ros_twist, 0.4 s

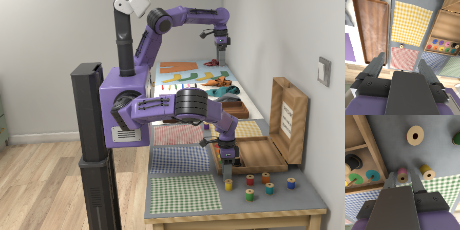R 419 -175 29, 0 0 -100, -1 -100 0, 42. L 469 368 358, 0 0 -100, 0 -100 0, 94. Base. Camera 230 -1493 762, -1 94 -34, 100 -1 -5

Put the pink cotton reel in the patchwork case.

right_twist: {linear: {x: 0.000, y: 0.000, z: -0.010}, angular: {x: 0.00, y: 0.00, z: 0.00}}
right_gripper: {position: 0.042}
left_twist: {linear: {x: 0.000, y: 0.000, z: 0.000}, angular: {x: 0.00, y: 0.00, z: 0.00}}
left_gripper: {position: 0.094}
cmd_vel: {linear: {x: 0.000, y: 0.000}, angular: {z: 0.000}}
